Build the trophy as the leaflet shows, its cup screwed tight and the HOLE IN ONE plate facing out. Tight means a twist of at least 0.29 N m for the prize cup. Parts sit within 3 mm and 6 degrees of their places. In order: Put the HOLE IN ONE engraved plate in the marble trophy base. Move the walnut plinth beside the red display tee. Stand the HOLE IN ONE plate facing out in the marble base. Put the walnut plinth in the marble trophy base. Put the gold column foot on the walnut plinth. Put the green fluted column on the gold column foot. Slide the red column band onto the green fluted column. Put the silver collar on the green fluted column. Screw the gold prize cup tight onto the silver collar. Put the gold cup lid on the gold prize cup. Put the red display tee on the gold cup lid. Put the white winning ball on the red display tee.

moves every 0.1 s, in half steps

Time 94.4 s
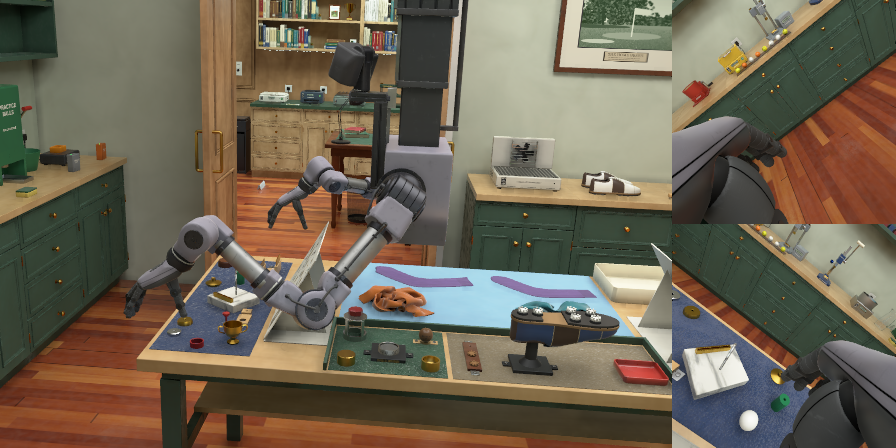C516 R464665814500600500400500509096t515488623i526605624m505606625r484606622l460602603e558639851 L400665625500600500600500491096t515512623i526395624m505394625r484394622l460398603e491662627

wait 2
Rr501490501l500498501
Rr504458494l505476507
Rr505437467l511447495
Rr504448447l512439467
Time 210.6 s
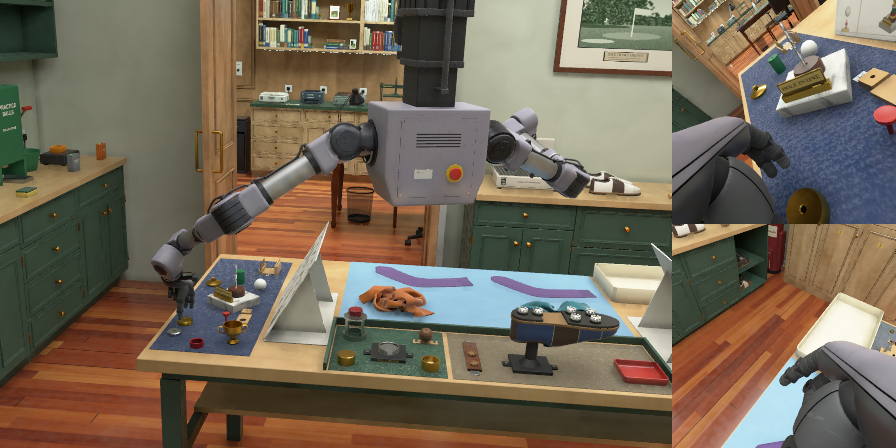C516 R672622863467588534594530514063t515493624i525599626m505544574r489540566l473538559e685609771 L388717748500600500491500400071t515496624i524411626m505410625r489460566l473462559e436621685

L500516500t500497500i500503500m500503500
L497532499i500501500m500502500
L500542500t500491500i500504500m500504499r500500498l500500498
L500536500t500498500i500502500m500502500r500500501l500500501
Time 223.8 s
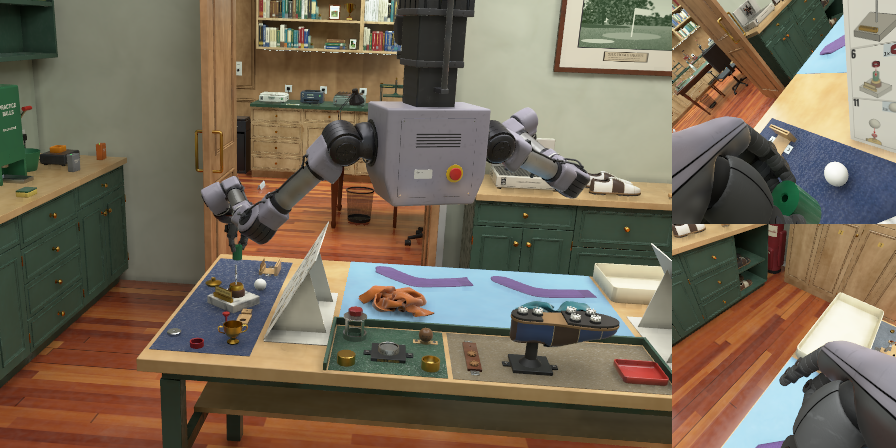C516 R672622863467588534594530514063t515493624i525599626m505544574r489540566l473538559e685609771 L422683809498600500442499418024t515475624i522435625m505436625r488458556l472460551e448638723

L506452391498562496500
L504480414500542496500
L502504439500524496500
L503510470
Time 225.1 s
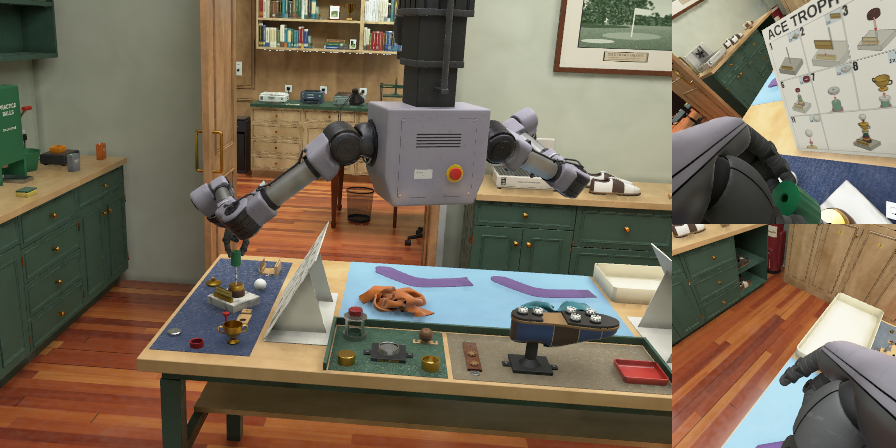C516 R672622863467588534594530514063t515493624i525599626m505544574r489540566l473538559e685609771 L423684792502600499423500436024t515475624i522435625m505436625r488457556l472460551e439631709

L500556500
L500566500
L500564500
L500546500
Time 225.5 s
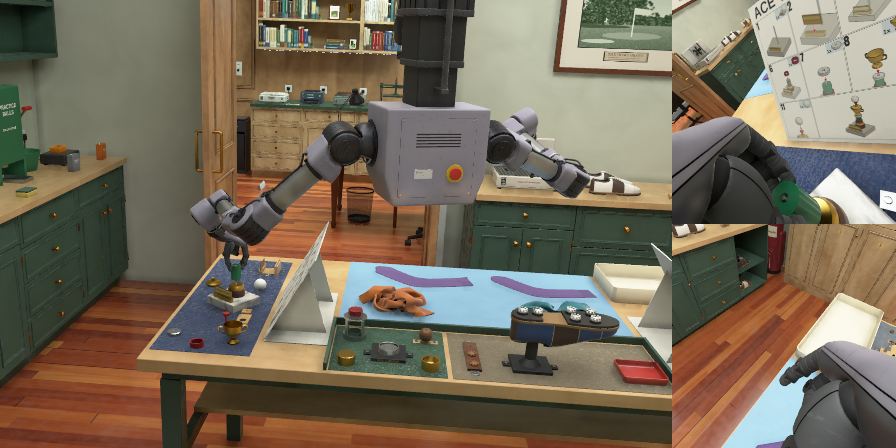C516 R672622863467588534594530514063t515493624i525599626m505544574r489540566l473538559e685609771 L423697792502600499423501436024t515475624i522435625m505436625r488457556l472460551e445637713

L500526500
L500512500
hold
hold
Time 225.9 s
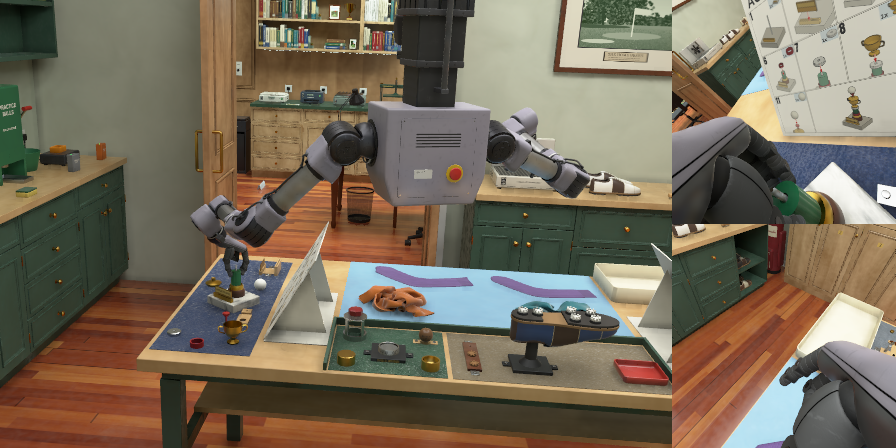C516 R672622863467588534594530514063t515493624i525599626m505544574r489540566l473538559e685609771 L423700792501600499423500436025t515475624i522435625m505436625r488457556l472460551e446638714

Lt502487497i499507498m500506498
L500500500t501496499i500502499m500502499
Lt500501500i500499500m500499500
hold
Li500499500m500499500
Lt500501500i500499500m500499500
Lt500503500i500497500m500497500
Lt500507500i501493500m500491500r500501503l500501502
Lt500508500i501490500m500489500r500502506l501502505
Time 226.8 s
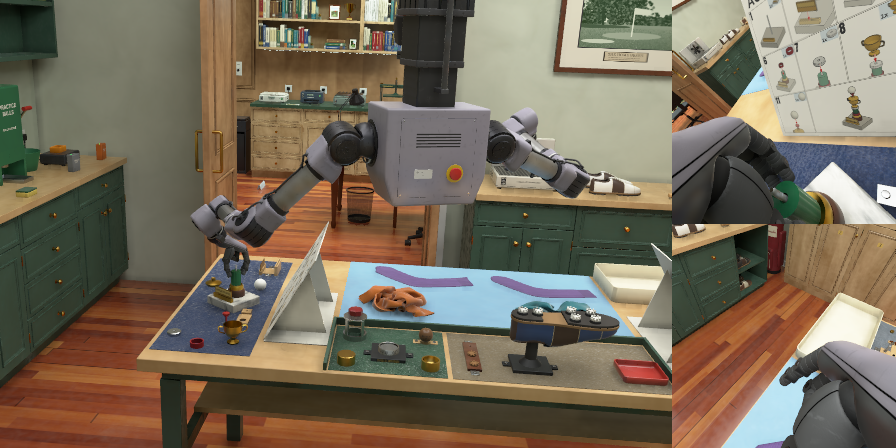C516 R672622863467588534594530514063t515493624i525599626m505544574r489540566l473538559e685609771 L423700792501600499423500436037t515481625i523428625m505429625r488458557l472460552e446638714

Lt500509500i501489500m500488500r500503507l501503506
Lt500510500i501489500m500489500r500501506l500502505
Lt500510500i501490500m500490500r500500504l500501504
Lt500506500r500500503
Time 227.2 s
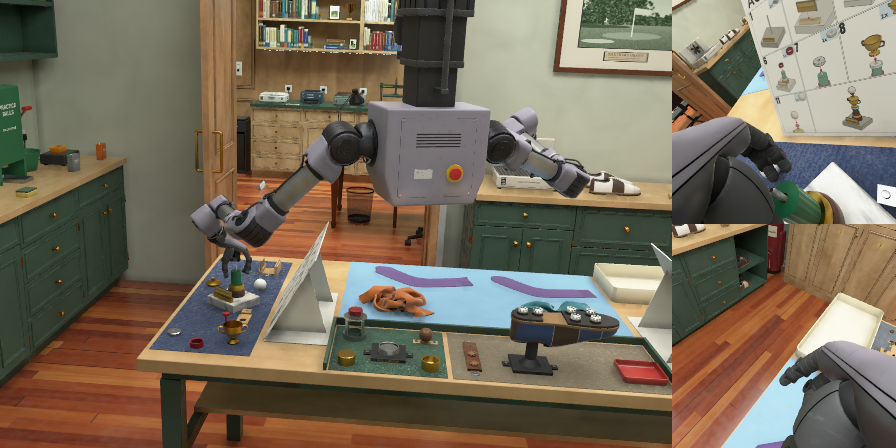C516 R672622863467588534594530514063t515493624i525599626m505544574r489540566l473538559e685609771 L423700792501600499423500436063t515493625i524415626m505415626r489460564l473463558e446638714

hold
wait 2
L500498500
L500496500
L499488498
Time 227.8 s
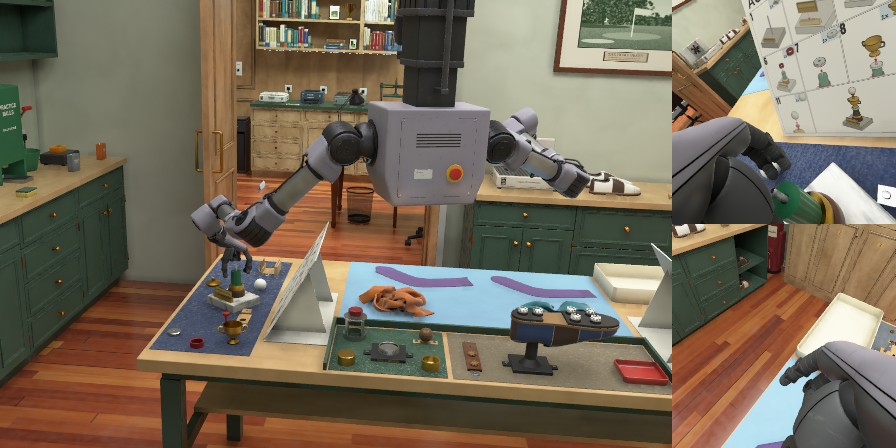C516 R672622863467588534594530514063t515493624i525599626m505544574r489540566l473538559e685609771 L423700792501600499423500436066t514494625i524413625m505413625r489460566l473463559e446638714

L499468494500502500500
L497446484500504500500
L488432455500514500500
L481434423500524500500
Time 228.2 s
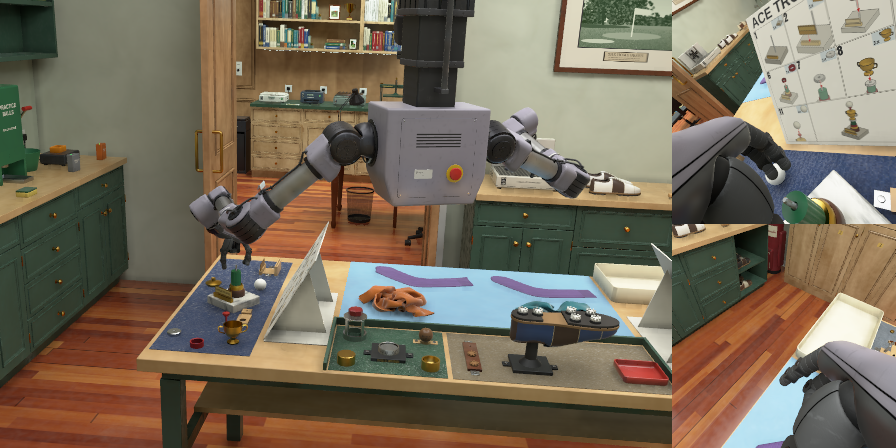C516 R672622863467588534594530514063t515493624i525599626m505544574r489540566l473538559e685609771 L422690788501600499420500440066t514494625i524413625m505413625r489460566l473463559e440632707

L475458395500532500500
L473488382499538498500
L474510380501542497500
L473520378501544497500
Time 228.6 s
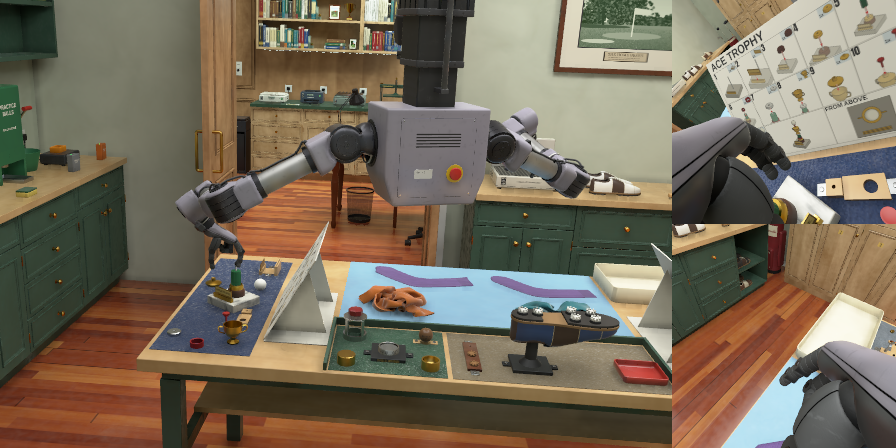C516 R672622863467588534594530514063t515493624i525599626m505544574r489540566l473538559e685609771 L417685765500600499407500463066t514494625i524413625m505413625r489460566l473463559e430613692

L472526374500546500500
L472528374500546500500
L472530374500548500500
L471532377499546498500
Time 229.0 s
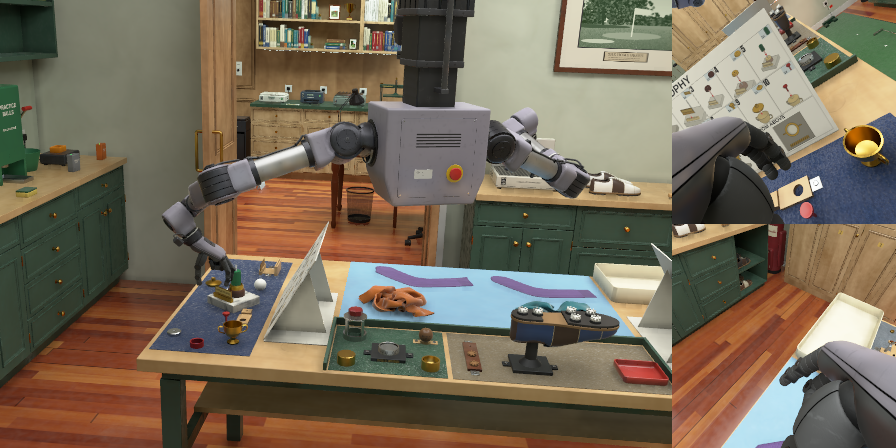C516 R672622863467588534594530514063t515493624i525599626m505544574r489540566l473538559e685609771 L411691739500600500400500495066t514494625i524413625m505413625r489460566l473463559e426601686

L473542382499544498500
L475554386500542500500
L478572402499538503500
L480586421498532501500
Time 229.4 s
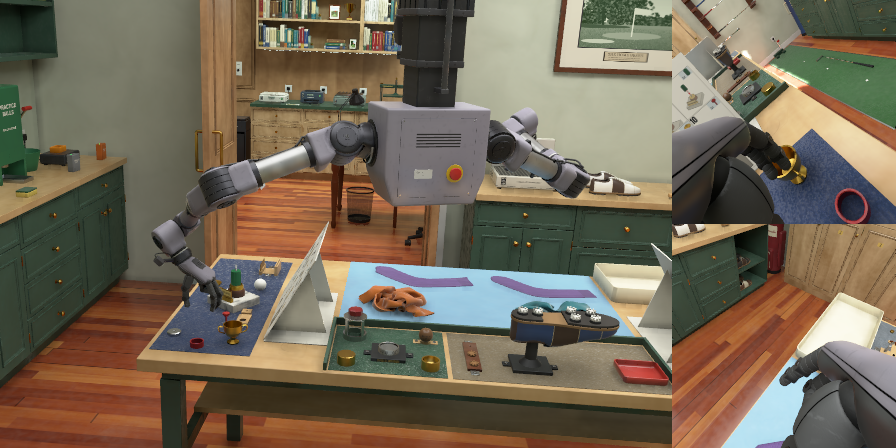C516 R672622863467588534594530514063t515493624i525599626m505544574r489540566l473538559e685609771 L406701716500600501403500524066t514494625i524413625m505413625r489460566l473463559e429605682

L491588449498522501500
L499572474498512501500
L498540492499506503500
hold
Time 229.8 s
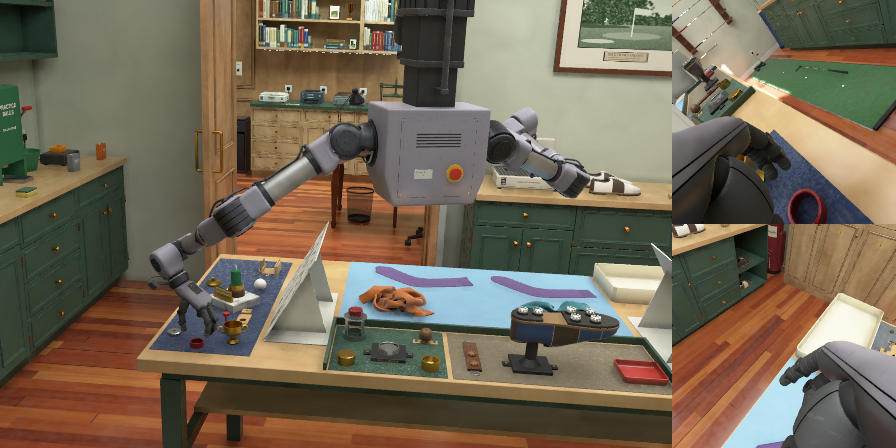C516 R672622863467588534594530514063t515493624i525599626m505544574r489540566l473538559e685609771 L405716709501600500406500535066t515494625i524413625m505413625r489460566l473463559e437623684

hold
L500502500
L500504500t500499500i500501500m500502500
L500518500t500495500i500505500m500505500
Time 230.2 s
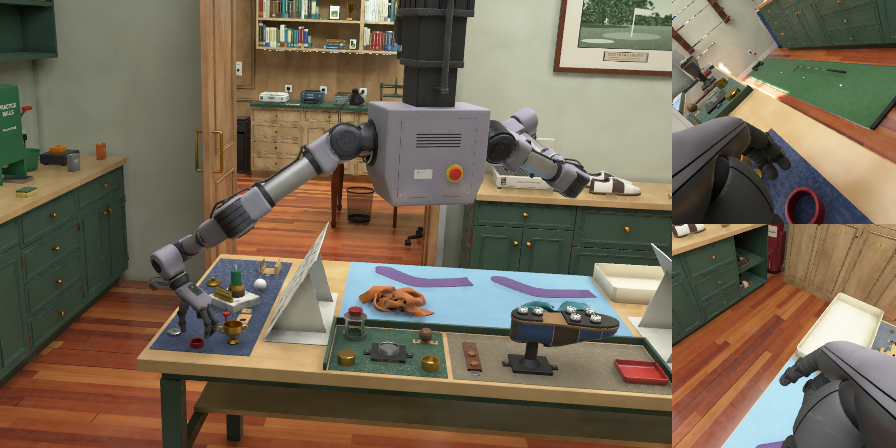C516 R672622863467588534594530514063t515493624i525599626m505544574r489540566l473538559e685609771 L405716709500600500406500535065t515494625i524413625m505413625r489460566l473463559e438623684

L501532497
L502538499i500505500m500505500
L502534499t500496500i500505500m500505500
L500520500i500505500m500505500
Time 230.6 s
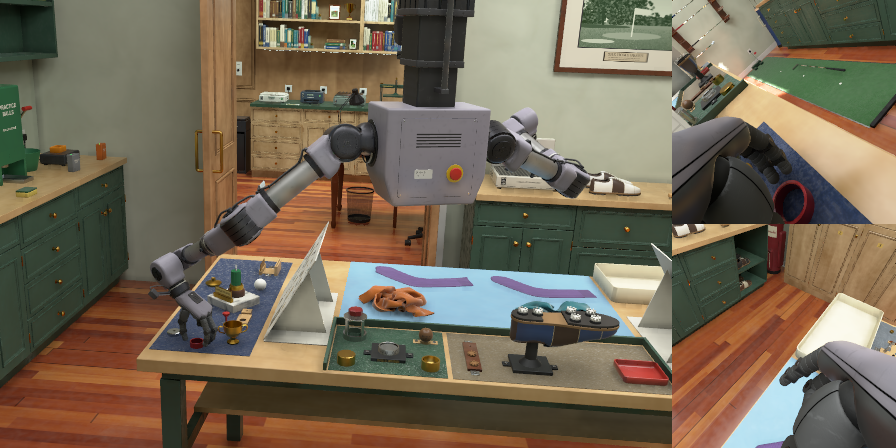C516 R672622863467588534594530514063t515493624i525599626m505544574r489540566l473538559e685609771 L405723709500600500406500535054t515489625i524419625m505419626r489460566l473463559e441630690

L500508500t500496500i500505500m500505500
Lt500496500i500505500m500505500
Lt500496500i500505500m500505500
Lt500496500i500505500m500505500
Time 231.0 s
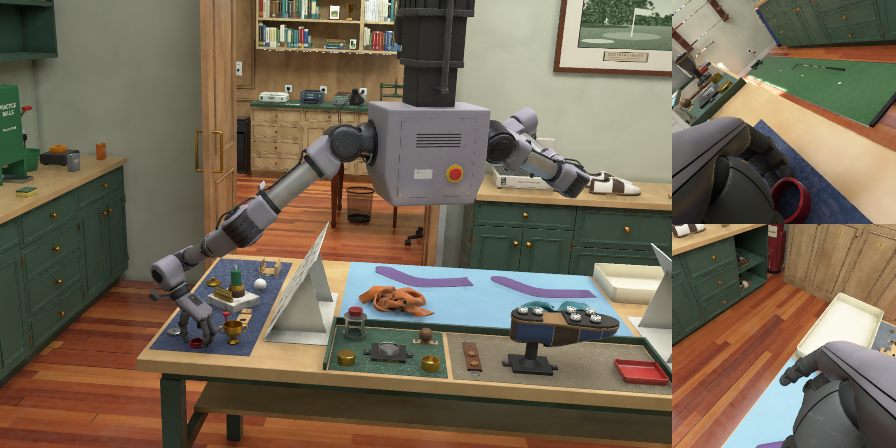C516 R672622863467588534594530514063t515493624i525599626m505544574r489540566l473538559e685609771 L405724709500600500406500535043t515484625i523426625m505426626r489460566l473463559e442631691

Lt500495500i500505500m500506500
Lt500495500i500505500m500506500
Lt500495500i499505500m500506500
Lt500498500i500501500m500502500
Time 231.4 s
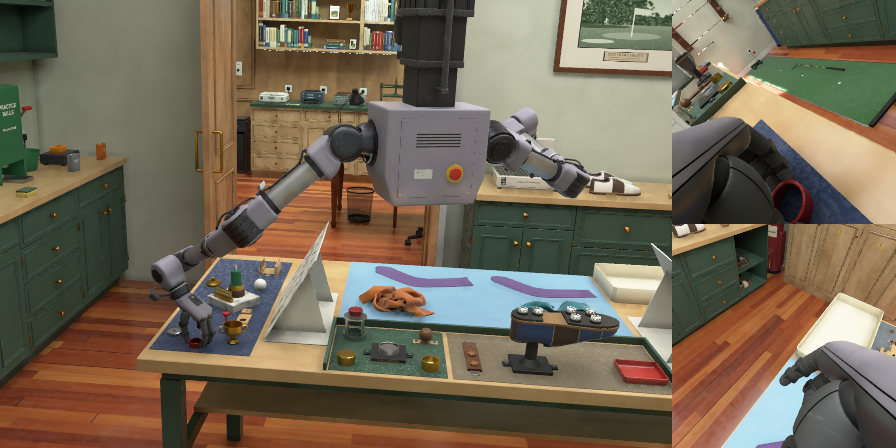C516 R672622863467588534594530514063t515493624i525599626m505544574r489540566l473538559e685609771 L405724709500600500406500535035t515482625i522431626m505431626r489460566l473463559e442631691

Lt501491498i500503499m500504498r500500499
Lt501484497i500506498m500506497r500500497l500500498
Lt502480496i499509498m500509497
Lt501482496m500509497r500500497l500500497
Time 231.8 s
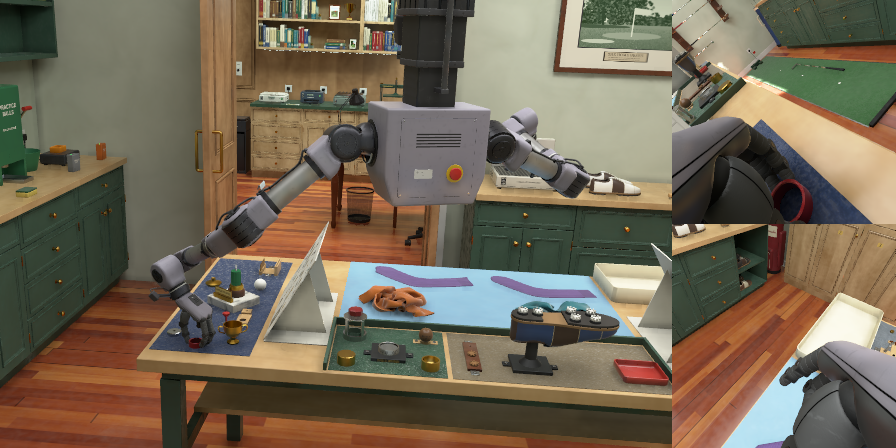C516 R672622863467588534594530514063t515493624i525599626m505544574r489540566l473538559e685609771 L405724709500600500406500535034t515480624i522431625m505431626r489460563l473463557e442631691

Lt501482496i499509498m500510497r500500497
L500494500l500500498
L501486502r500500497l500500498
L500466504500498500500
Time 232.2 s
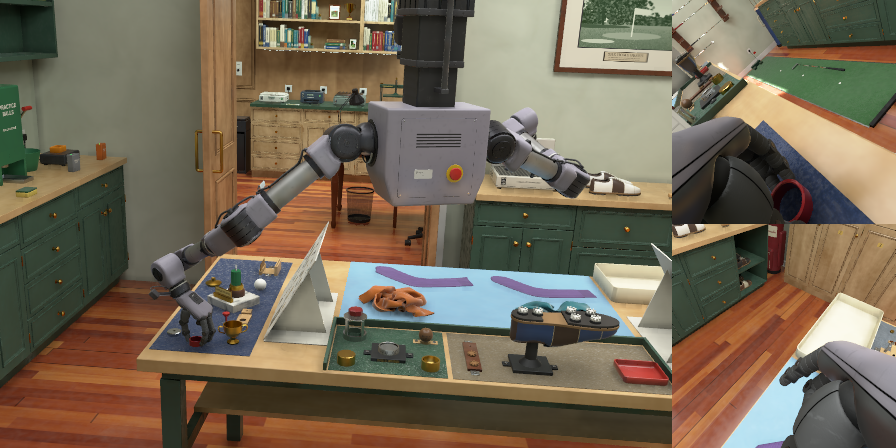C516 R672622863467588534594530514063t515493624i525599626m505544574r489540566l473538559e685609771 L405723709500600500406500535033t514479624i522431625m505431626r489460560l473463555e441630690

L501446513500496500500t502482496r500499497l500499498
L506428537500490500500
L513420565499482498500
L519424588501474497500r500499499l500499498
